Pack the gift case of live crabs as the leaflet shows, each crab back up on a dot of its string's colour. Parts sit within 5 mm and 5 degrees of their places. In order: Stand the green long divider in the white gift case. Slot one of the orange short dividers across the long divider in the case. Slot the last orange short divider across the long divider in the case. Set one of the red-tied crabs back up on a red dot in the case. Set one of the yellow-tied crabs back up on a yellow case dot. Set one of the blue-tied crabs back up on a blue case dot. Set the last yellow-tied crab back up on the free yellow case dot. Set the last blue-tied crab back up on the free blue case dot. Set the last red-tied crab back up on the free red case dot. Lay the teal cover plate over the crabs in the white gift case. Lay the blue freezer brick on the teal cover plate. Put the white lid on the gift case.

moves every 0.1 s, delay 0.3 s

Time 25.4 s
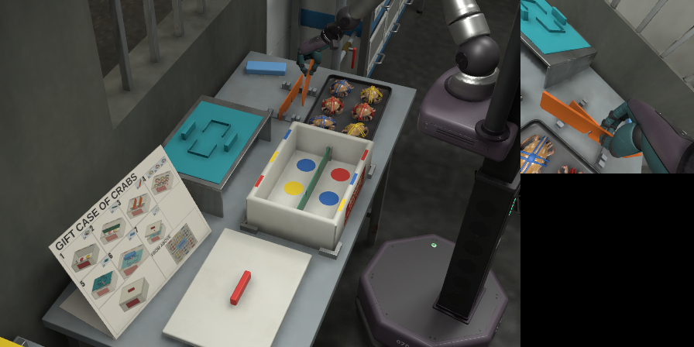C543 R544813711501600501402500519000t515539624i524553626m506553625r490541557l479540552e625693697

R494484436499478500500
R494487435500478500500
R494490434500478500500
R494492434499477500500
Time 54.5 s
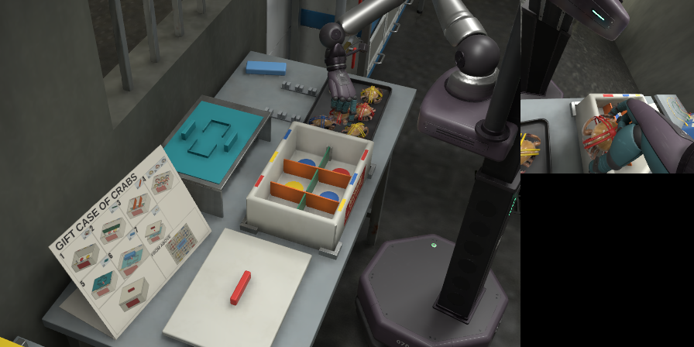C543 R566810647491600497537500407058t515497625i515594626m506545563r490543556l478542551e629729718

R501513467500502500500e475504489
R501511483
R501506492
R501502497
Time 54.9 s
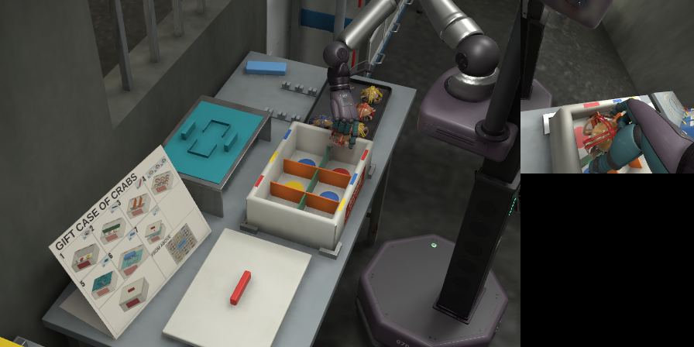C543 R566813627490599497532500405058t515497625i515594626m506545563r490543556l478542551e617728713

R501500499499501501500
hold
hold
hold
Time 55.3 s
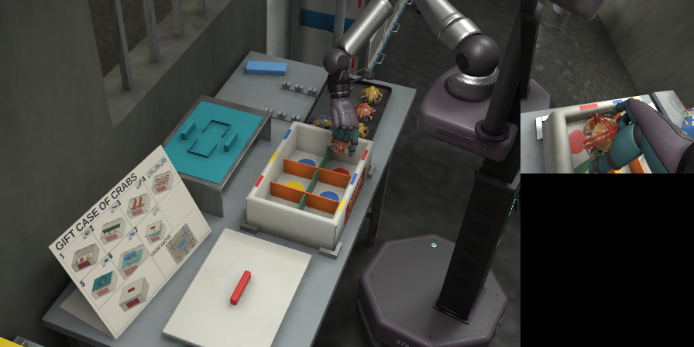C543 R566816624490600497532500405058t515497625i515594626m506545563r490543556l478542551e613729711

hold
hold
hold
R502499501
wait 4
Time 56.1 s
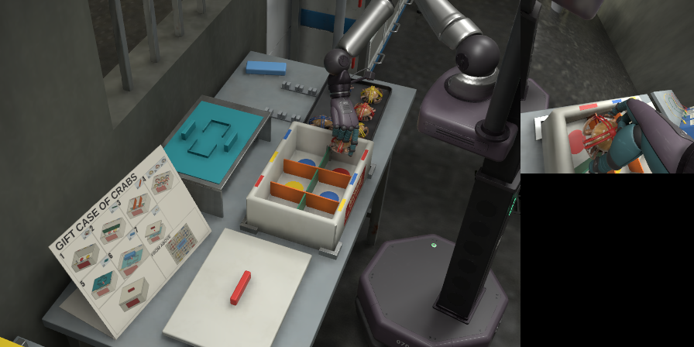C543 R566816624490599496531500405058t515497625i515594626m506545563r490543556l478542551e613730711

R501506500
R501515500501499500500
R501527500
R501536500
R502543500
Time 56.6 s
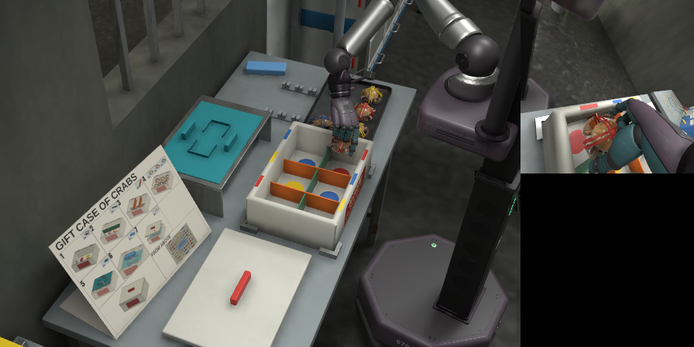C543 R566816624490599497531500405058t515497625i515594626m506545563r490543556l478542551e613730712

R502545500
R502542500500500500500
R501537500
R502527500t501509501e496523499
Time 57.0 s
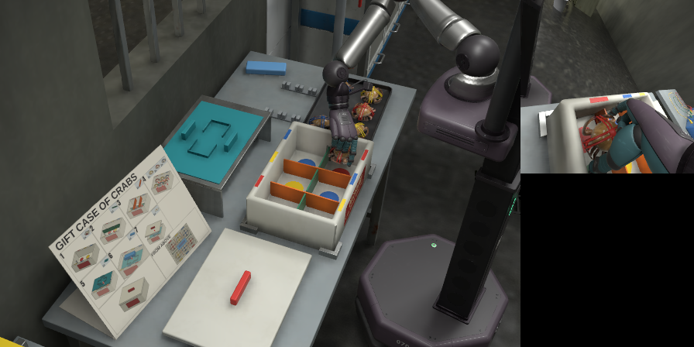C543 R566828624490599497532500405058t515497625i515594626m506545563r490543556l478542551e609736711

R501518500e498515500
R501510500
R501506500t501507501i500493501
R501504500t500502500i500498500
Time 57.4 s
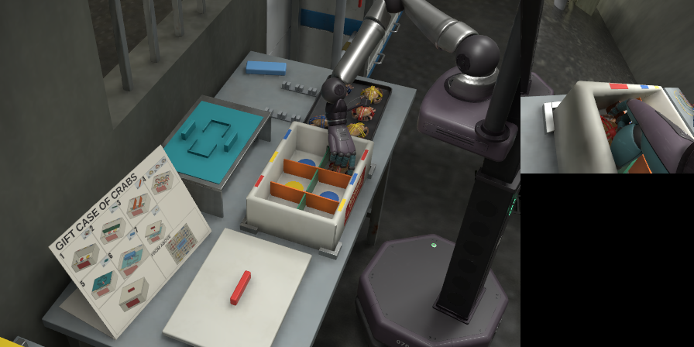C543 R566842624491600497532500405058t515497625i515594626m506545563r490543556l478542551e606745710

R501502500t500499500i500501500
Rt499497500i500503500
Rt499495499i500505500
Rt499495499i500507499m500499505r500498504l500498504
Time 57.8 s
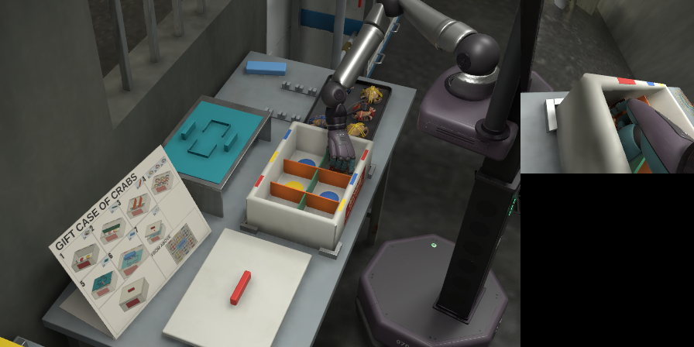C543 R566845624490599497532500405058t516496625i515595625m506545563r490543556l478542551e606747710

Rt500498499i500505499m500498507l500499503
Rm500498508r500498507l501498506
R501498500m500500506l501500503
R501493500m500501505l500500503
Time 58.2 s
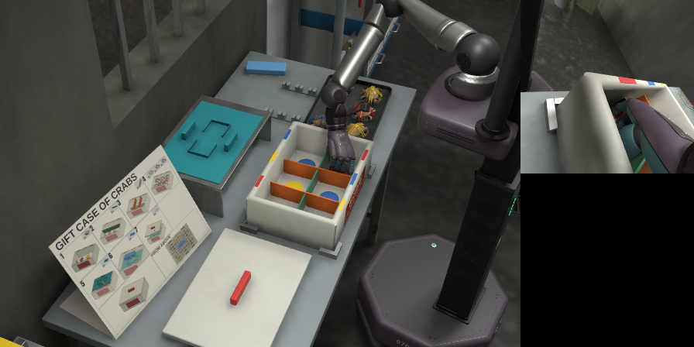C543 R566846624490599497532500405067t515491624i515601625m506544565r490542558l478541553e605748710

R501485500r500500502l500500502
R502472500r500500502
R502462500r500500502
R501454500l501500501
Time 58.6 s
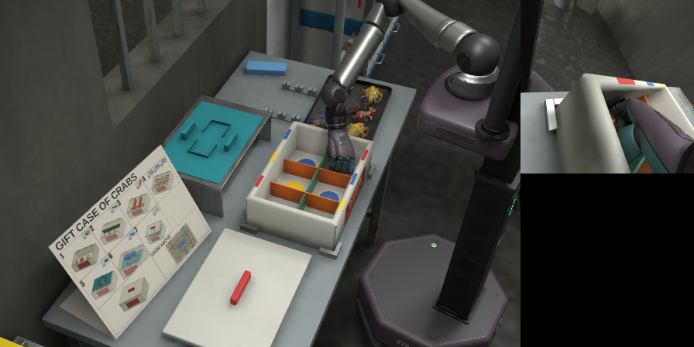C543 R566844624490599497532500405067t515491624i515603624m506543573r490541563l478540557e606747710

R501451500r500499501e513472503
R501450500r500499501e514474503
R502451502500501500500l500499501
R505455513500502500500
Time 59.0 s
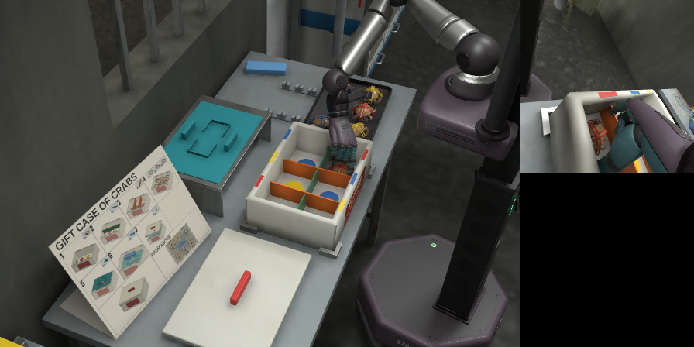C543 R566831624490599497532501405067t515491624i515603624m506544574r490541565l479540559e608739710

R509463526500504500500
R515477542500505500500
R518490552500506500500
R520502558500507500500e558504518
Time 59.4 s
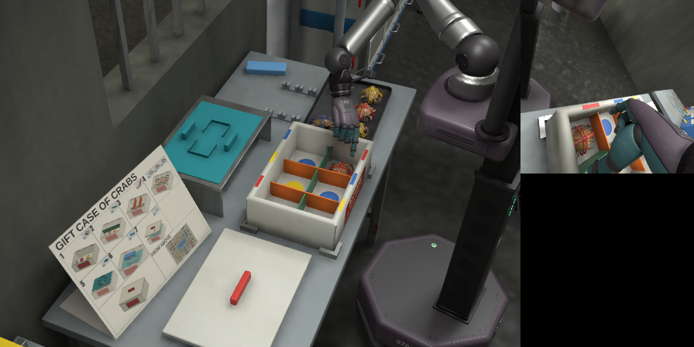C543 R567814627490599498530501405067t515491624i515603624m506544574r490540566l478539560e614729712

R520509559500508499500
R520516559500508499500
R519521557500507500500
R518526555500507500500
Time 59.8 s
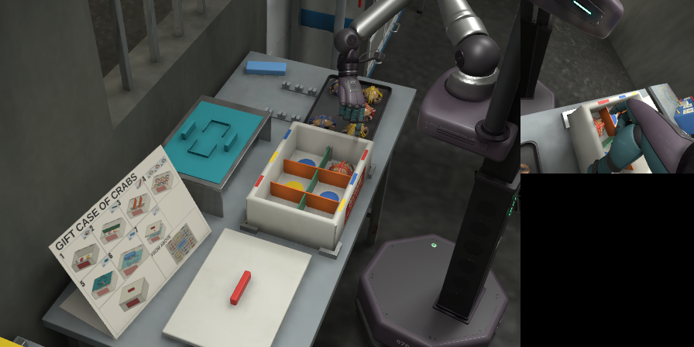C543 R573811645490599498523501403067t515491624i515603624m506544574r490540566l478539560e633726718

R517530551500507500500
R515534545501506500500e527521504
R513536536501505500500
R509531523501504500500
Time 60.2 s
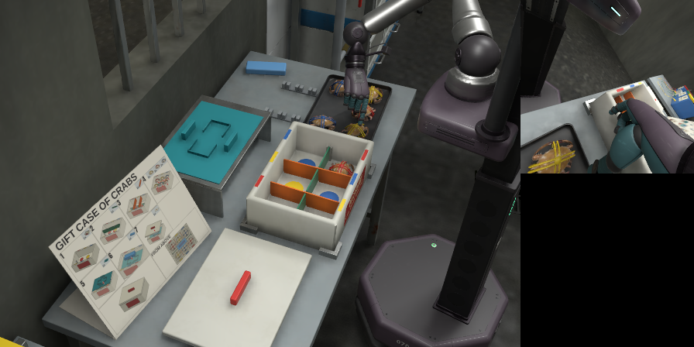C543 R580819665490599498514500401067t515491623i515603624m506544574r490540566l478539560e651730721

R505522511
R502512504
hold
R500502499500501500500
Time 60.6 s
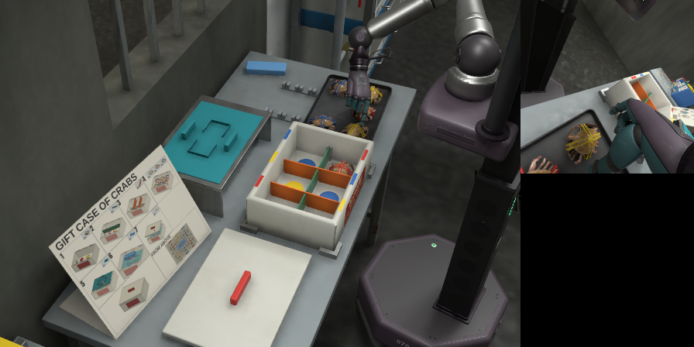C543 R584831677490599499507500400067t515491623i515603624m506544574r490540566l478539560e659737722

R500500499
hold
hold
hold
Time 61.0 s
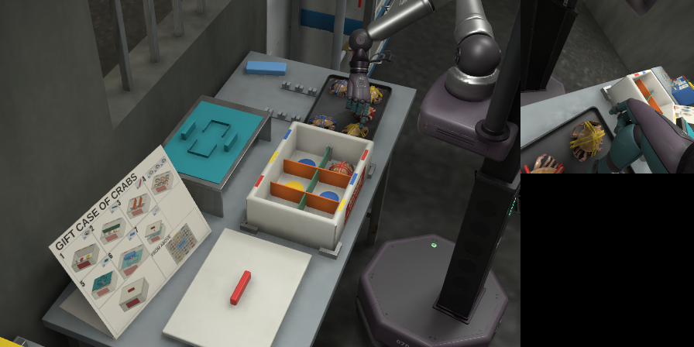C543 R584833678490599499507500400067t515491623i515603624m506544574r490540566l478539560e659739723

hold
hold
R500500498
hold
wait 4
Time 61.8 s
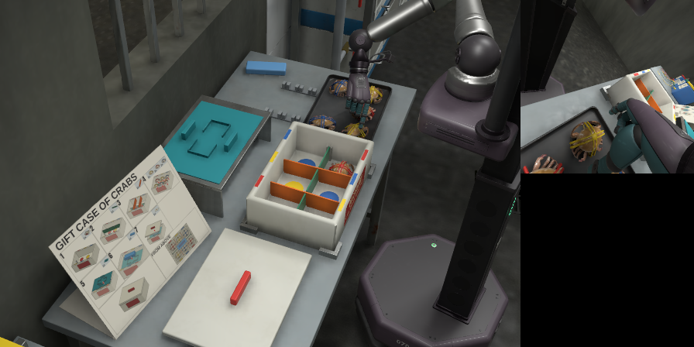C543 R584833678490599499506500400067t515491623i515603624m506544574r490540566l478539560e659739723

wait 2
R500505499
R500512499500499500500
R499520499
R499526499
R500529499
R500529500
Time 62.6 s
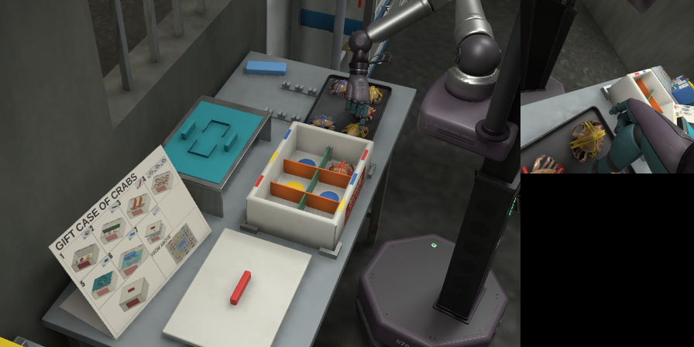C543 R584835678490599499506500400067t515491623i515603624m506544574r490540566l478539560e658740723

R501523500
R500516500e497513501
R500509499e500508500
Re500505500
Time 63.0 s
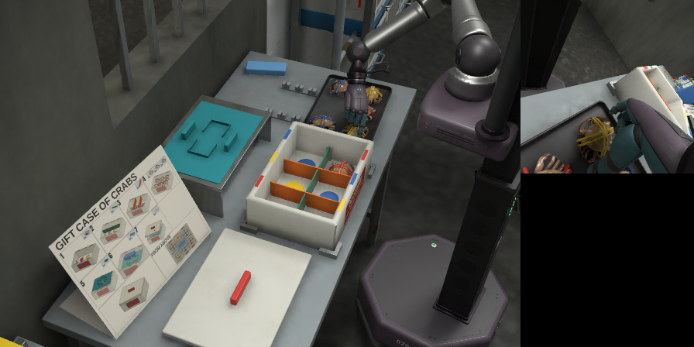C543 R583845678490599499507500400067t515491623i515603624m506544574r490540566l478539560e655746723

R501501499
hold
hold
hold
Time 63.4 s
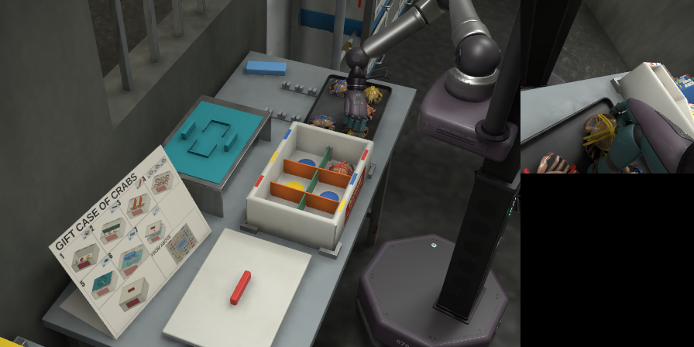C543 R583849678490599499507500400067t515491623i515603624m506544574r490540566l478539560e654750723

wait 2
Rt500504501i500496501
Rt500515501i500485501
Rt500515501i500485501
Rt500504500i500494500
Rt500504501i500496501m500500499r500500499l500501499
Rt500508502i501491503m500500497r500500497l501500497
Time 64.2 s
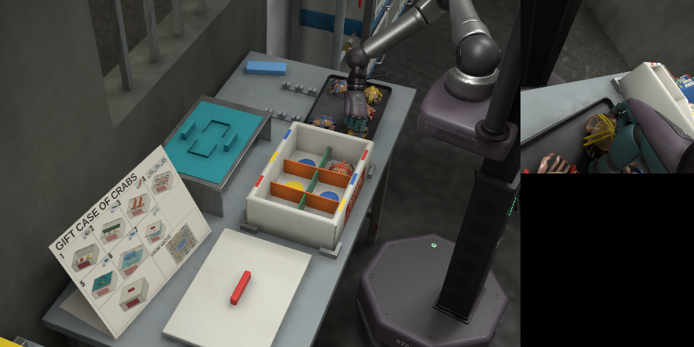C543 R583849678490599499507500400059t515496624i515597625m506544574r490540566l478539560e654750723

Ri500492502
R500494500t500512501i501489501m500500497r500500497l501501497
R500488500i500490501m500500497r500500497l501501497
R500474499500499500500m500500497
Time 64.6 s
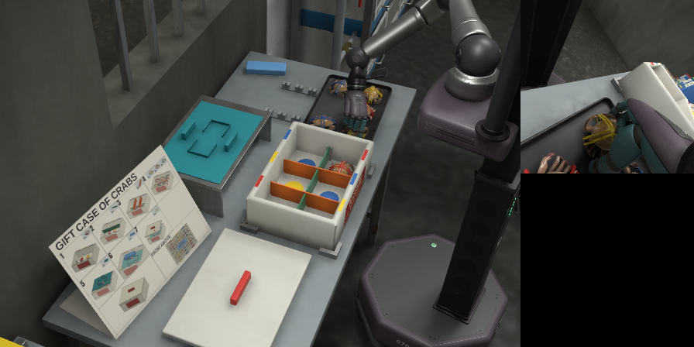C543 R583849678490599499507500400058t515497624i515596626m506544572r490540564l479539558e654750723

R500460497500498500500m500500497r500500497l500500498
R498449491500497500500e505469498
R496443485500497500500t499509501i500489501m500500497r500501497l500500498e501467496
R492445475500497500500e495469496
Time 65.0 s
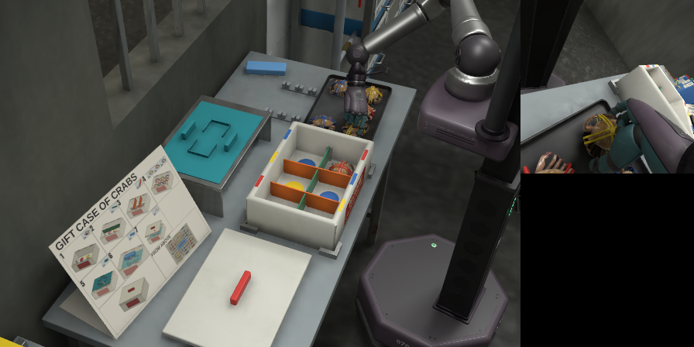C543 R583844678490599499508500400057t515499625i515596626m506544569r490540561l479540555e655747723

R489449466500496500500e485472495
R485458456500496500500t500510501m500500497r500501498l500501498e475477495
R483466449500495500500e467482495
R481474445500495500500
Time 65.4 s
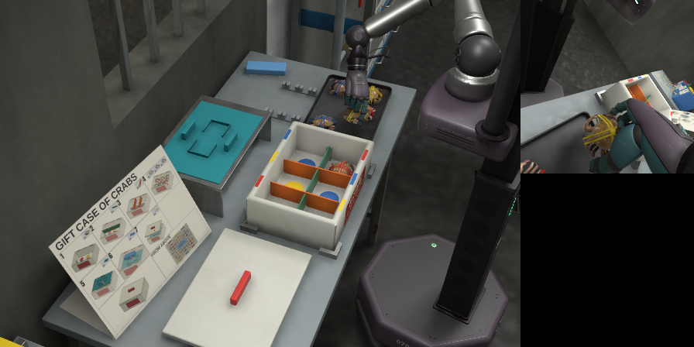C543 R582827674490599499511500401057t515498624i515595626m506544566r490540558l479540553e656735722

R480479443500495500500m500501499r499501499l500501499
R480484441499496500500
R480487440499496500500
R480490440499495500500
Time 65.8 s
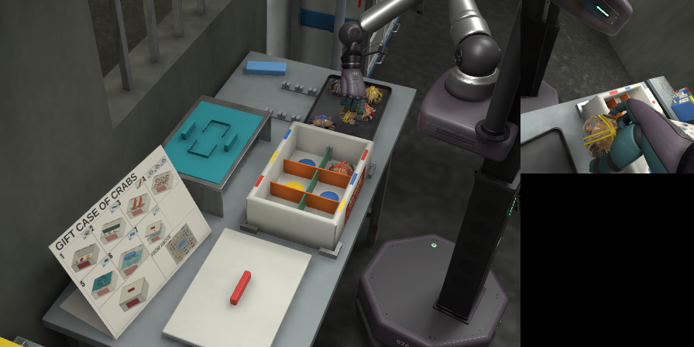C543 R574813654490599499517501402057t515498624i515595626m506544563r490541556l478541551e645728720

R480492440500495501500e444498478
R479494440500495501500
R480496440500496501500
R480497440500495500500
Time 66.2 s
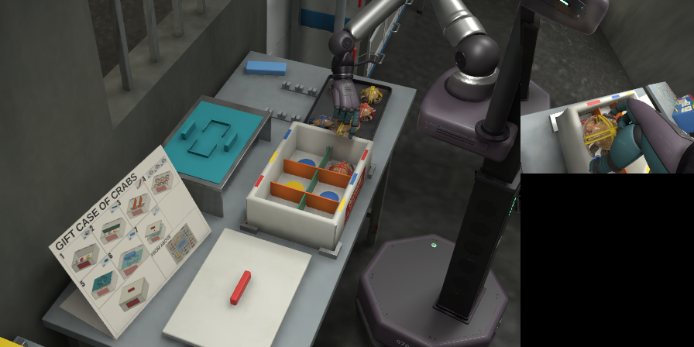C543 R567809633491600498523500403057t515498624i515595626m506545562r490542556l478542551e626724715

R480499440499496500500
R480500440499496500500
R480502440499496501500e453509457
R480503440500495501500e456512456
